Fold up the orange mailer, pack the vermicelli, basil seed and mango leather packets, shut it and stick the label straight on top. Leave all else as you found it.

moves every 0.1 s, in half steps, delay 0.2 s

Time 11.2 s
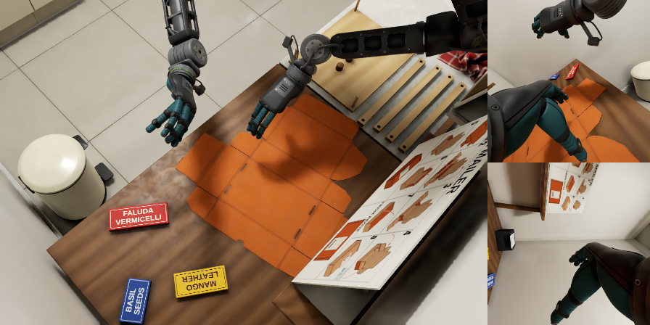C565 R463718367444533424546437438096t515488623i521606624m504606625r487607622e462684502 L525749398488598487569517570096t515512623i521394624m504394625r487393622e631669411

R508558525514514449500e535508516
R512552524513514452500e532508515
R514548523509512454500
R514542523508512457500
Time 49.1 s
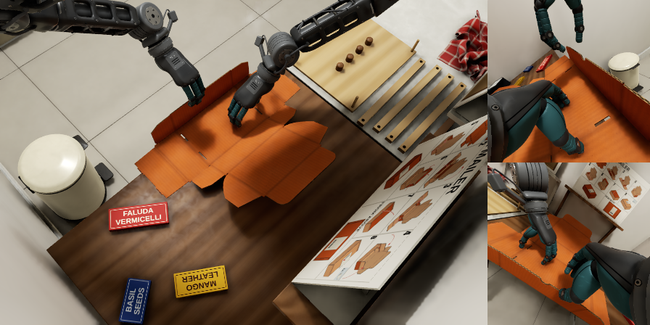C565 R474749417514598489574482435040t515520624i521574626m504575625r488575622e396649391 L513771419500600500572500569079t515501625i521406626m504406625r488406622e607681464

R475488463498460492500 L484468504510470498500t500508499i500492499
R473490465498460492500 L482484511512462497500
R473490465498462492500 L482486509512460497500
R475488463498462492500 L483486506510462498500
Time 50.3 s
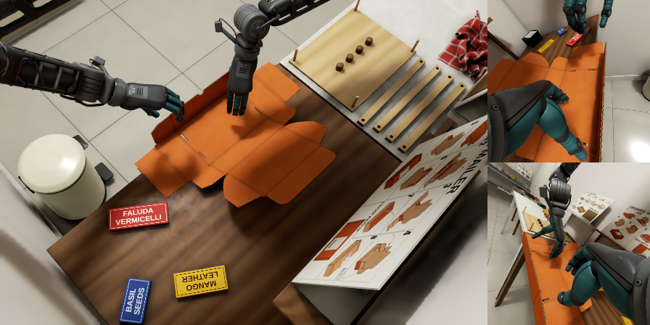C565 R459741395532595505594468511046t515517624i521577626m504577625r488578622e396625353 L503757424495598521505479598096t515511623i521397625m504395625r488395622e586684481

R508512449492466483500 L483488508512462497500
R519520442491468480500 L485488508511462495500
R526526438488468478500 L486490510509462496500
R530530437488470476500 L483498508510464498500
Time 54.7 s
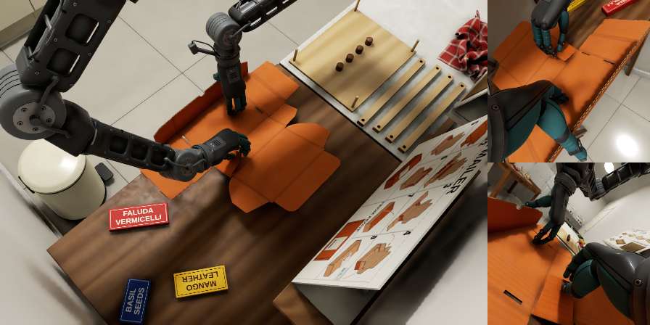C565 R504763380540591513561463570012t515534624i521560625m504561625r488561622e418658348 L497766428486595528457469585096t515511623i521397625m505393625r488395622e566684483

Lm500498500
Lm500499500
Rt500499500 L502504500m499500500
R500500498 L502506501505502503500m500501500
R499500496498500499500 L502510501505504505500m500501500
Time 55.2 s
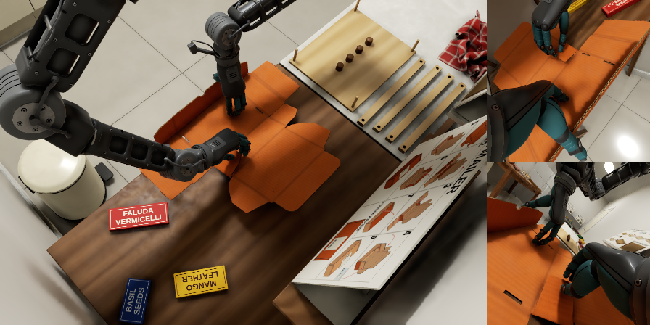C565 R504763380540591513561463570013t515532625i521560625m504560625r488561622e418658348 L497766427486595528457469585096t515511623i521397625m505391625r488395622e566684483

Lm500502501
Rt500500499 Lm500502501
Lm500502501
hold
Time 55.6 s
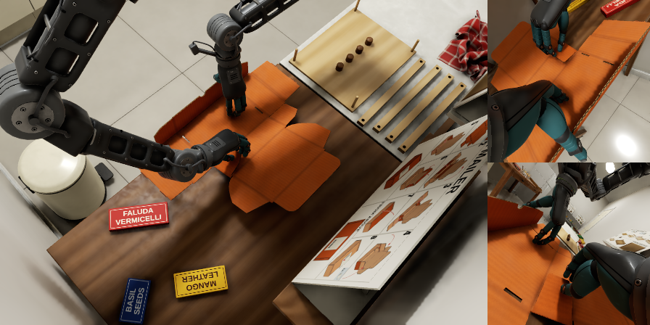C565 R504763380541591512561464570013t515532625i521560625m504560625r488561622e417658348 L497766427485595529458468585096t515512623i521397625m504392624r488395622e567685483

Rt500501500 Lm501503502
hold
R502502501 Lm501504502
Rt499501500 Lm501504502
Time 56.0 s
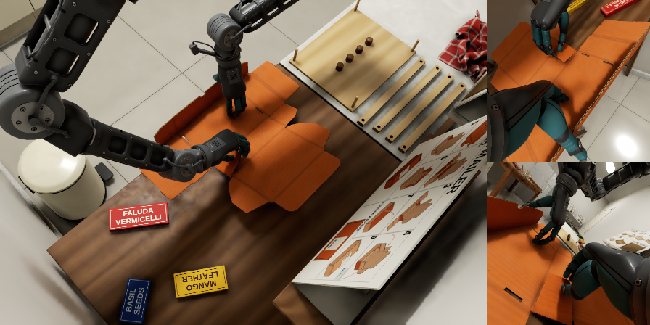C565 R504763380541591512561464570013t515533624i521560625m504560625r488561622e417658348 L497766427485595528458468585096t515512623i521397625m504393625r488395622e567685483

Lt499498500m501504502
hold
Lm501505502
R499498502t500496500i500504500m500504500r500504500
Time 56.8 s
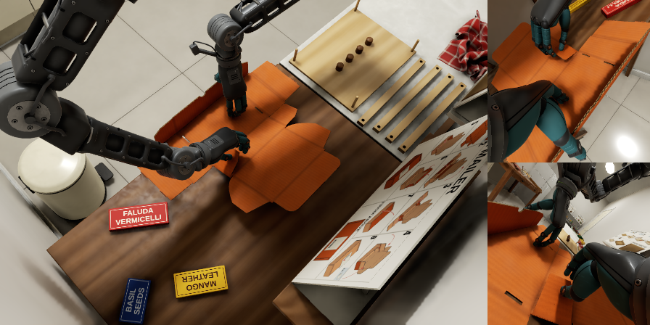C565 R499759382541591512561464570038t515520624i521572625m504573625r487572622e413653348 L497766427486595528458468585096t515511623i521397625m504394625r488395622e567685483

R416456518504508499500t500502500
R427470520505518497500 Lt501499500m501505501
R442482522507526496500
R450492523509534496500
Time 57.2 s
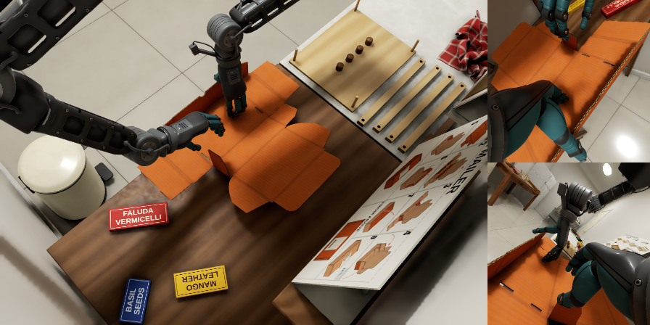C565 R481749385542590511565462566046t515515624i521577625m504577625r487578622e402639351 L497766427486595528458468585096t515511623i521397625m504394625r488395622e567685483

R458498521509536496500t500501500 Lm501505502
R458498521509538496500
R458496521509538496500
R456498523511538495500 Lt499500500
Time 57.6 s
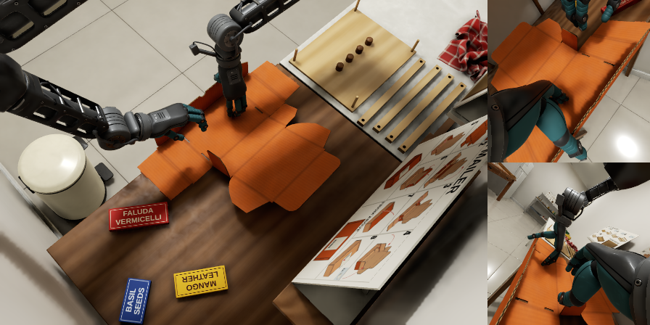C565 R472747389547588506578456545045t515517624i521577625m504577625r487578622e397636357 L497767427486595528458468585096t516511623i521397625m504395625r488395622e567685483

R458498523509538496500
R458498521509538496500
R458496521509538496500
R458496523509538496500
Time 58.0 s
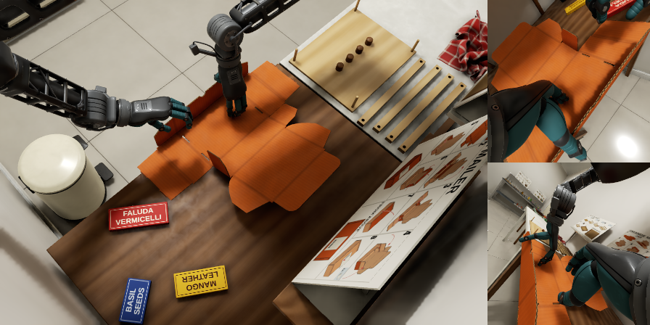C565 R464747393550587499585451520045t515517624i521577625m504577625r487578622e394635364 L497767427486595528458468585096t515511623i521397625m504395625r488395622e567685483

R458496523509538496500
R460498522509536496500
R465510519509532496500 Lm500505502
R473526515507528496500
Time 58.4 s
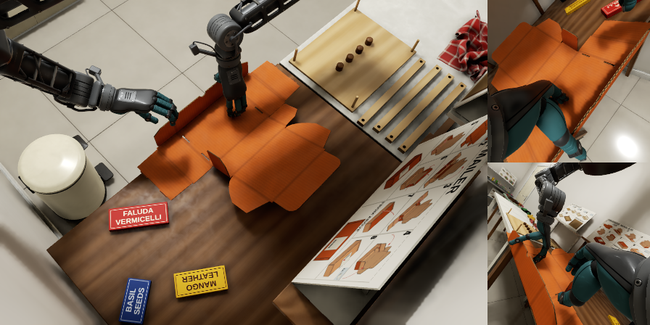C565 R456746397552585491585448493045t515517624i521577625m504577625r487578622e392636372 L497767427486595528458468585096t515511623i521397625m504395625r488395622e567685483

R489558507503518497500e515552544 Lm501506502
R506586499502508500500
R523582478500496500500
R532554463500488502500
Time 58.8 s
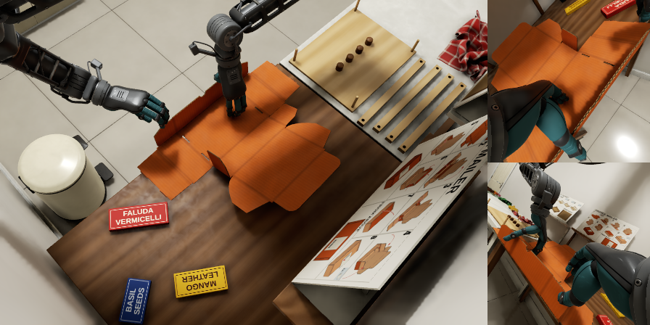C565 R453756398552584487582446480045t515517624i521577625m504577625r487578622e395646381 L497766426486595528458469585096t515511623i521397625m504395626r488395622e567685483

R537526456500478502500
R539510466500470502500t500502500i500498500m500498500r500497500
R540504478500464502500t500505500r500494500
R542502486500462502500t501514498i500493499m500496499 Lm501505501
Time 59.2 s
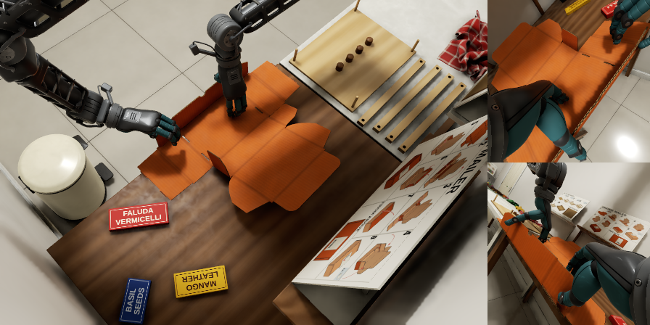C565 R460764391553585494584447491045t515517624i521576625m504577625r487577622e399651376 L497766426486595528458469585096t515511623i521397625m504395626r488395622e567685483

R540502494500460502500t501521495i500490498m500495498
R538502503499460504500t501516497i500492499m500496499
R536502512499462506500t500507499m500496500r500496500
R535500516499462506500t500496502i500501501m500498501r500495500
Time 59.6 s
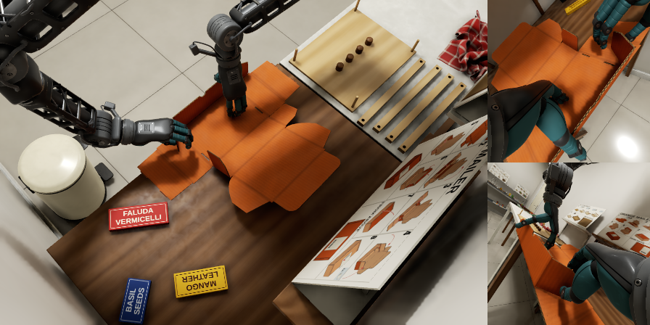C565 R469765390550586510584449518020t516534621i521566624m504571624r487572622e401652367 L497767426486595528458469585096t515511623i521397625m504395625r488395622e567685483

R532500521498462507500t499496502i500501501m500498501r500494500
R531502527496462509500t500499501i500499500m500498500r500495500
R529502542497464511500t500502500i500498500m500497500
R524502556495466512500i500497500r500497500
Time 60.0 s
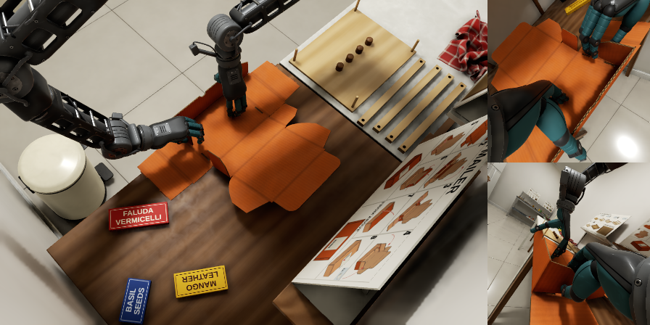C565 R475765394542589519580454538023t515530623i521567625m504569625r488565622e405652360 L497767426486595528458468585096t515511623i521397625m504395625r488395622e567685483

R513502569493476514500t500503499m500498500
R502502578491486515500t500504499i500498500m500498500r500498500
R496502559494494510500t501505499i500497500m500497500r500501500
R496500528t501506499i500497499 Lm500503501
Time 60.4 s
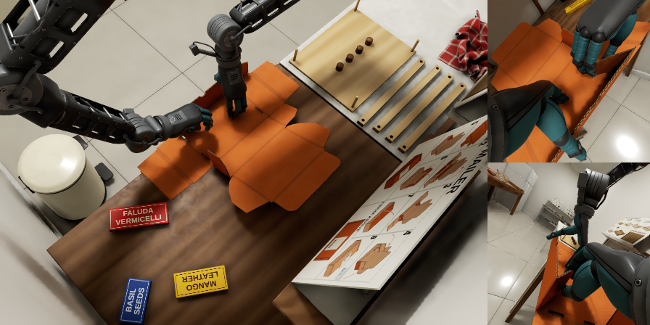C565 R477766406530593521576464554018t515532623i521564625m504566625r488562622e407654358 L497767427486595528458468585096t515511623i521397625m504396625r488395622e567685483

R499500502t501506499i500496499m500497499
Rt501506498i500496499m500497499 Lt501500500
Rt501506498i500496499m500497499 Lm500501501
Rt500492503i500504502m500501501 Lm500500501
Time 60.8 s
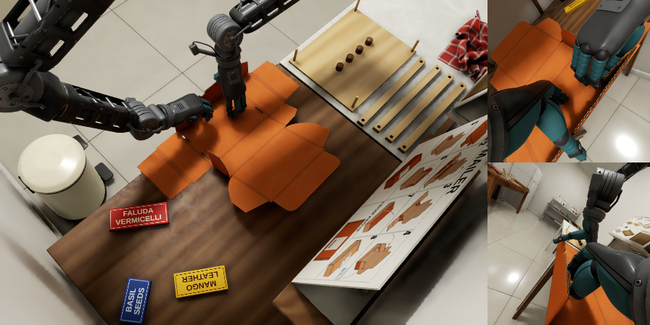C565 R477766410528594520576465556006t515539621i521559624m504562624r487564622e407654359 L497767427485595529458468585096t515511623i521397625m504398625r488395622e567685483

Rt500488504 Lt500498500
Rt500487504 Lt500496500m500499501
Rt500491502 Lt500498501
Lt499501500m500498501
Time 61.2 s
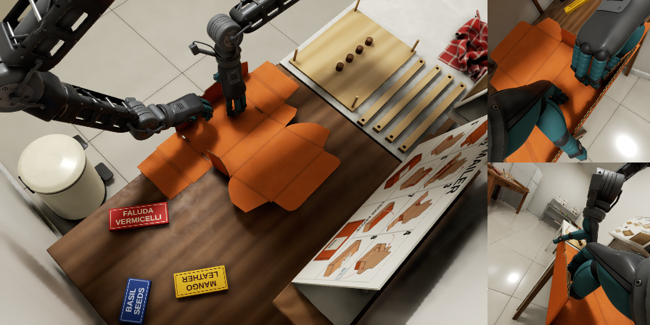C565 R477766410528594520576465555018t515530625i521563626m504563625r487564622e407654359 L497767427485595529459468585096t516509623i521397625m504397625r488395622e567685483

hold
Rt501499500 Lt499501500m500498501
Rt501501500 Lt500501500m500498501
Rt501502499 Lm500497501
R500498498i500501500m500501500r500501500
R509476477503498497500
R521448450508494490500t501498499i500504500m500504500r500504500 Lt500499500m500496500
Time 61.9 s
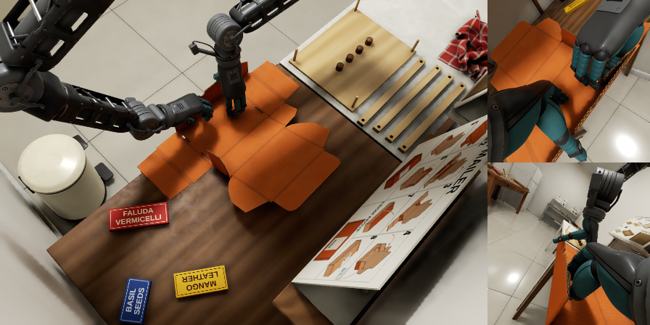C565 R477766410528594520576465555022t514527625i521563626m504563625r487564622e407654358 L497766427485595528458468585096t515512623i521397625m504397626r488395622e567685483

R507430435512492483500t501488499i500513500m500513500r500511500
R479428441518490479500t500489500r500511500
R457448457516500480500t500492500r500509500 Lm500495500
R453474466511514485500t500498500
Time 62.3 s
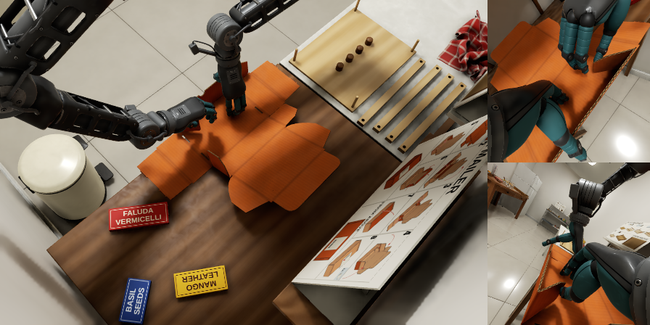C565 R479755400535590527570456556035t515521624i521572626m504571625r487571622e406646350 L497767427485595528459468585096t515511623i521397625m504397626r488395622e567685483

R447496478508528490500
R448508480502534493500 Lm500495500
R448514480501538494500
R450516479501538496500 Lm500495500
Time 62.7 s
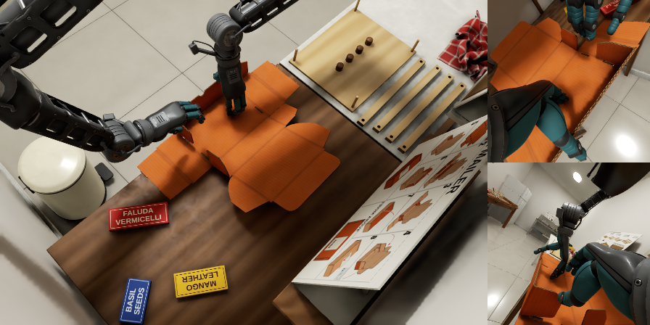C565 R469750394547584529571445544045t515517624i521577626m504577625r487577622e402641353 L497766427485595529458468585096t515511623i521397625m504396625r488395622e567685483

R450516481501538496500 L503508503504500501500
R450514481501538496500
R449514484501538496500 Lm500494500
R450514481501538496500
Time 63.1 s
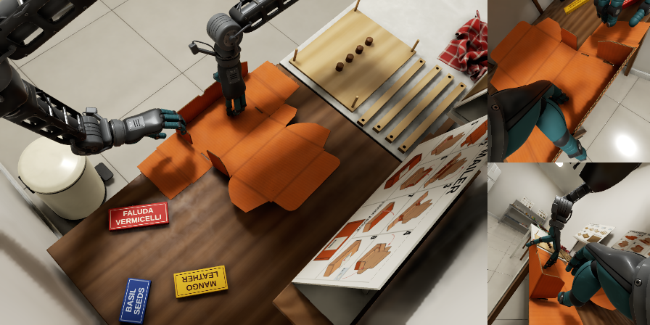C565 R459753389555582516578442524045t515517624i521577626m504577625r487577622e399643359 L497766427485595529458468585096t515511623i521397625m504396625r488395622e567685483

R451516483501538496500
R452516481499538496500
R456526482500534498500
R465540482500528498500e519546535
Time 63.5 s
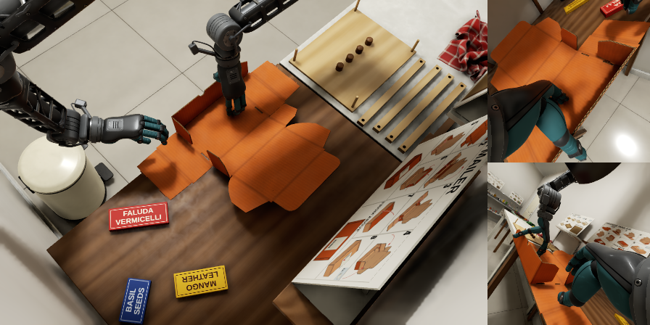C565 R448756384561580498580439499045t515517624i521577626m504577625r487577622e399647366 L497766427485595529458468585096t515511623i521397625m504396625r488395622e567685483

R477564481501518498500e536568539
R487586481e556588544 Lm500494499
R497570486e550572535
R501534494
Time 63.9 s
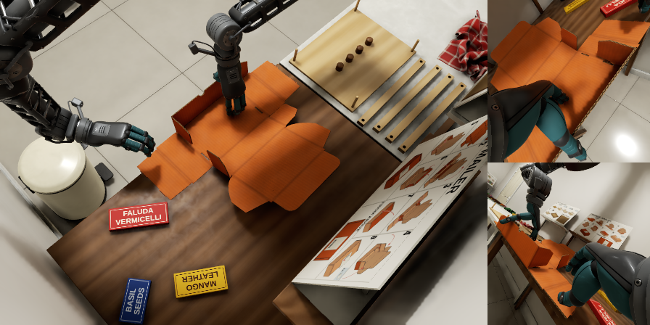C565 R442768380561578491577438488045t515517624i521577626m504577625r487577622e406660374 L497766427485595529458468585096t515511623i521397625m504396625r488395622e567685483

hold
hold
R502500501 Lm500494500
hold
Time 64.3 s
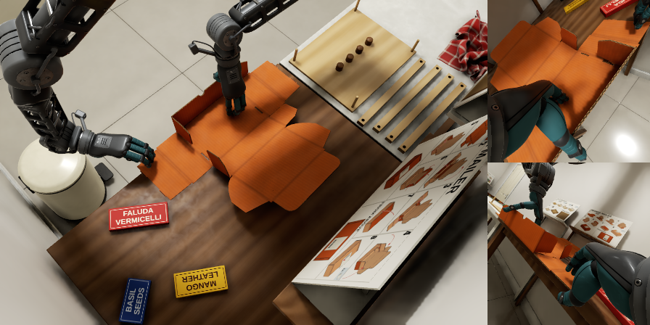C565 R442772379561579491578438488045t515517624i521577626m504577625r487577622e409664376 L497767427485595529458468585096t515511623i521397625m504395625r488395622e567685483

hold
hold
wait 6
R516500490 Lm499494501
R533500482
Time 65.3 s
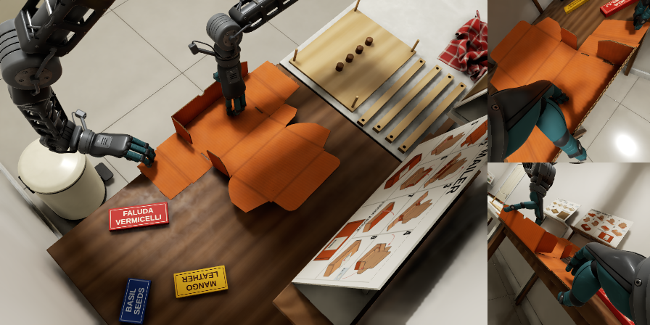C565 R442772379561579491578438488045t515517624i521577626m504577625r487577622e409664376 L497767427485595529458468585096t515511623i521397625m504395625r488395622e567685483

R541496475
R536486479
R525460486500496500500 Lm500493499
R517434496500492500500
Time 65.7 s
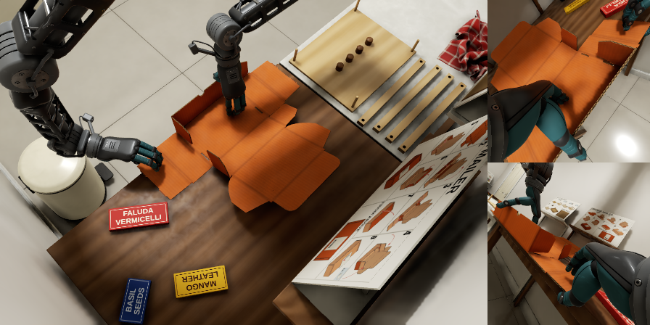C565 R449771375561579491578439488046t515516624i521577626m504577625r487577622e408662373 L497766427485595529458468585096t515511623i521397625m504395626r488395622e567685483

R516424506500482500500
R520430514500470498500
R527438518498464500500
R530442522499462502500t499502500
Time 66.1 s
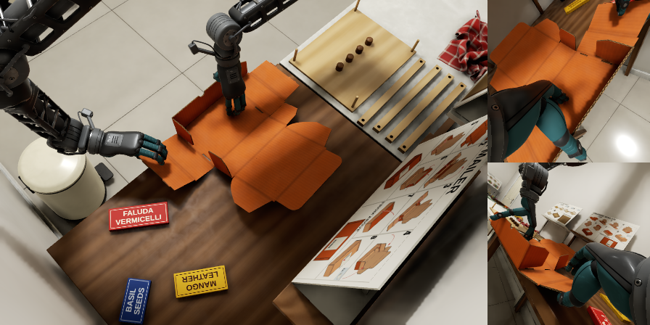C565 R453756377561579500579439500046t516515624i521577626m504577625r487577622e400648364 L497766427485595529458468585096t515511623i521397625m504394625r488395622e567685483

R534448529499460506500
R539452532500460508500t499503501 Lm501495500
R549456540498462509500 Lm501496500
R555462548498462509500t500504500
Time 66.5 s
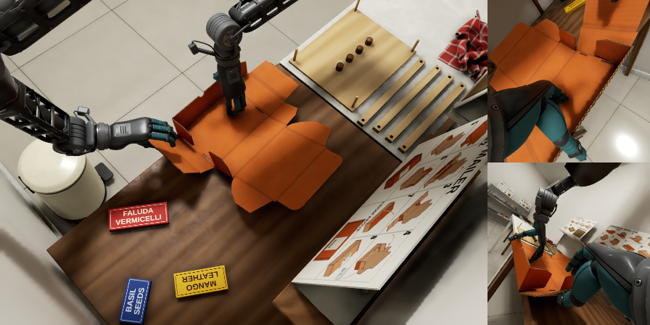C565 R459747383556582513579443520047t514515624i521577626m504577625r487577622e398636355 L497766427485595529458468585096t515511623i521397625m504394625r488395622e567685483

R563470555498464507500
R565478556498464507500
R566494560496468509500
R563508557495474512500
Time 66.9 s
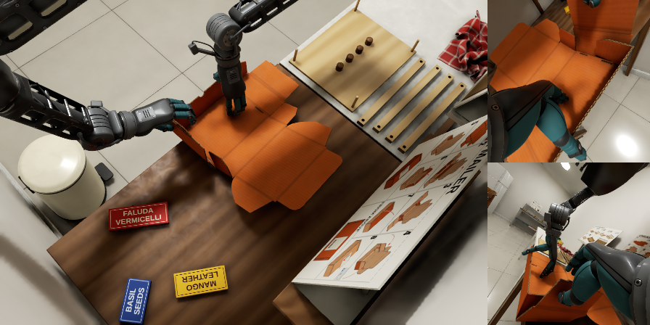C565 R471741394546585525575448542045t514517625i521577626m504577625r487577622e399633351 L497766427486595529458468585096t515511623i521397625m504394625r488395622e567685483

R542510539496484507500t501502500 Lm501496500
hold
hold
Lm501497500
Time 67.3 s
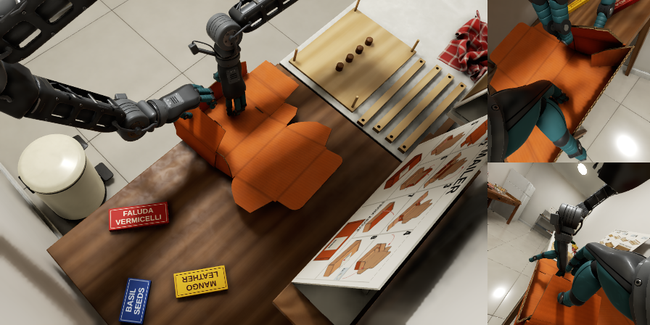C565 R479742402538589527571454553046t515516625i521577626m504577625r487577622e401638350 L497766427486595529458468585096t515511623i521397625m504394625r488395622e567685483

Rt500503499
hold
hold
hold
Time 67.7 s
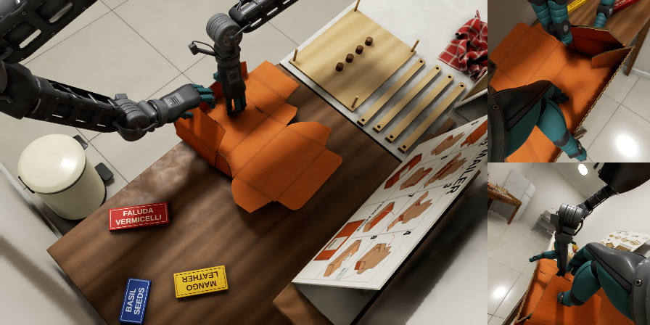C565 R479742402538588527571453553046t515516624i521577626m504577625r487577622e401638350 L497766427486595529458468585096t515511623i521397625m504394625r488395622e567685483

Rt500504500
Lm501498500
Lt500498500
Rt501504500 Lt501496501
Lm501498501
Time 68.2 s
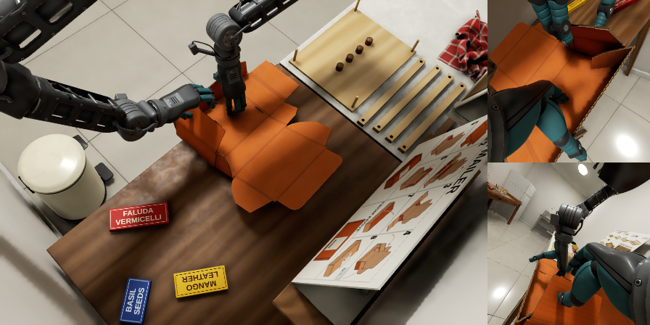C565 R479742402538588527571453552046t515516624i521577626m504577625r487577622e401638350 L497767427486595529458468585096t515511623i521397625m504394625r488395622e567685483

Lt500497501
hold
hold
Lm501499501
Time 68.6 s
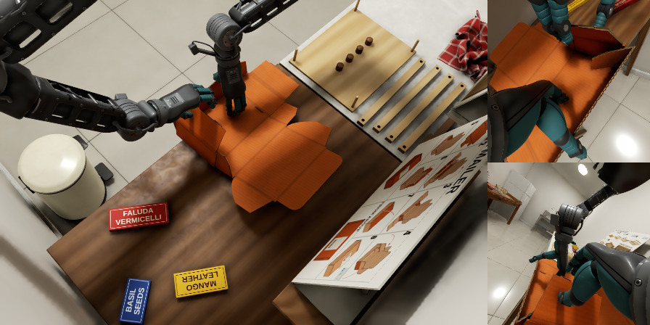C565 R479742402538588527571453552045t515517624i521577626m504577625r487577622e401638350 L497766427486595529458468585096t516509623i521397625m504394625r488395622e567685483

hold
hold
Lt499497500
hold
Lm501500501
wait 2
Lt499498501
hold
R502494501
R511460503499504502500 Lt499498500
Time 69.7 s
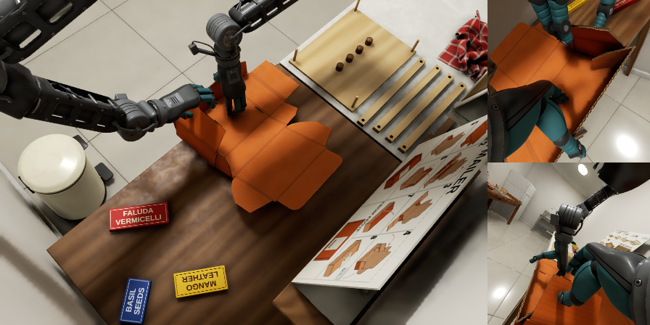C565 R479742402538588527571453552045t515517624i521577626m504577625r487577622e401638350 L497766427486595529458468585096t516508623i521397625m504395625r488395622e567685483

R524428506495508505500t501502500i500499500r500498500
R543444506492518508500t500506499i500496499m500499500r500494500
R559486506490524511500t500507499i500495499m500498500
R566524509488528511500t500507499i500495499m500497500r500500499
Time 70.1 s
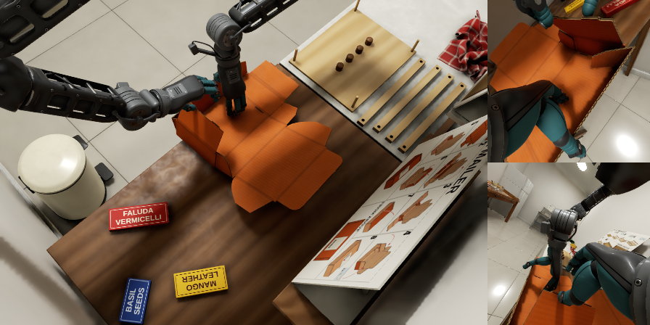C565 R484732402536591522576458549042t515519624i521576625m504577625r487575622e399631349 L497766427486595529458468585096t515507623i521397625m504395625r488395622e567684483

R561546506488526509500t500497500i500501500m500499500 L501502506t500498501
R540574503491518506500t500495501i500502501 L500464508m500499501
R522594499495510503500r500501500 L501426514t500493502i500504500m500506500r500505500
R510606498 L522418530t500496501i500511500m499512499r500511500
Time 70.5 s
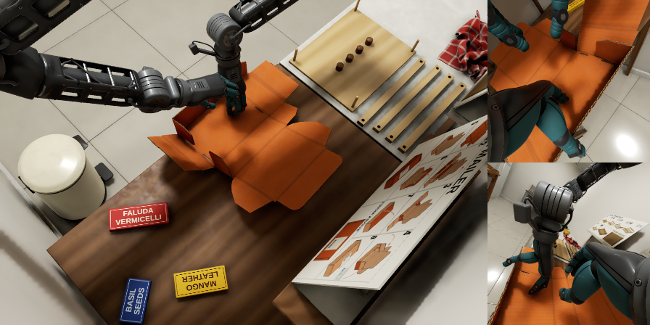C565 R495741403533594510586466538038t515521624i521574625m504575625r487575621e399644361 L497764428485594530458467585095t515506624i521397625m505394626r488395622e567684484

R502608501 L547438548t500499500r500511500e558480545
R502596501 L563460555498506499500i500507499m500511500r500511500
R502578501 L563474546494510499500i500508499m500512500r500511500
R498554499 L550486529487518499500i500511500m500512500r500511500
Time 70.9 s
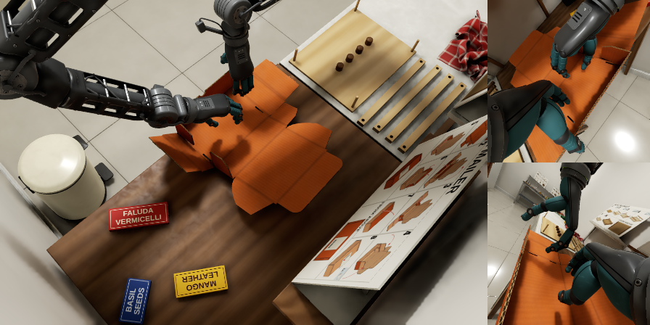C565 R497762403533594508587467537041t515519624i521574626m504575625r487575621e407658366 L505751436485594530459467585080t515503624i521409626m504407625r488407622e577680493

R498536500 L540494511483524496500i500511500m500511500r500510500
L533500498478530495500t500490501i500501500m500501500r500504500
R500512498 L532500494476530495500t501475500i500507499m500503499r500503500
Rt500496501 L534502496476530495500t500490500i500502500m500502500r500502500
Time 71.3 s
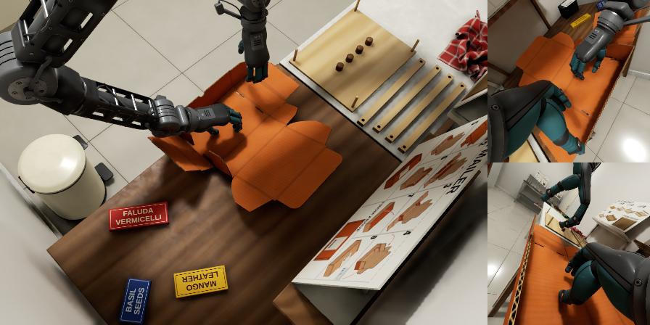C565 R496770403532594508587467537037t515523624i521574626m504575625r487575621e410662367 L514749439491598520473478594067t515502624i521420626m504420625r488419622e590676497

Rt500495501 L532502496476530495500t500492499
L532502494476532495500t500495499i500504500m500504500
Rt499493501 L534500494477532497500t501481497i500511498m500506499e555480489
L534500494477530497500t500497500i500501500m500501500e553480489
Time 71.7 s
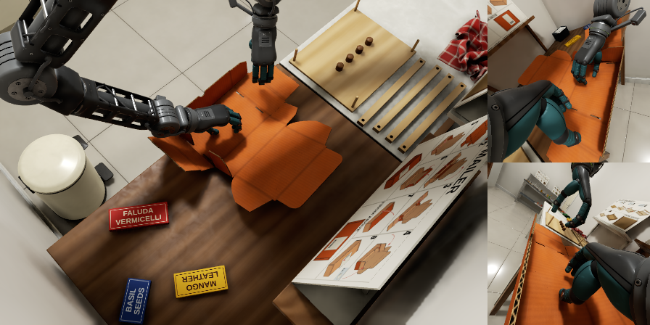C565 R496770403532594508587468537037t515523624i521574626m504575625r487575621e410662367 L521749437498600502498497600045t515484624i521424625m504423625r488421622e600673496

Rt499492501 L534502496477530497500t499504501i500495501m500498501e549478490
Rt499492501 L532502496478530495500m500496501
L535502493476530495500
Rt500491501 L534502494477530497500
